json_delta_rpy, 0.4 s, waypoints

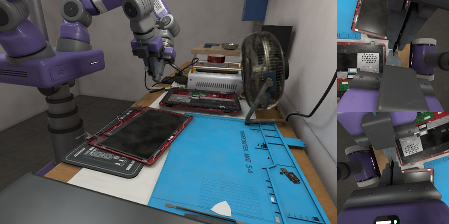R 496 -47 137, 3 39 -92, 100 -9 0, 10. L 499 -14 102, -5 -57 -82, -100 9 0, 1. Camera 754 -728 298, -25 88 -41, 96 28 2

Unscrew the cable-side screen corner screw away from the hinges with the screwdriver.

{"right": {"position": {"x": 0.4, "y": 0.1, "z": 0.0}, "rotation": {"roll": 0.0, "pitch": -0.1, "yaw": 0.0}, "grip": 0.00}, "left": {"position": {"x": 0.0, "y": 0.2, "z": 0.0}, "rotation": {"roll": -0.4, "pitch": 0.1, "yaw": 0.0}, "grip": 0.17}}
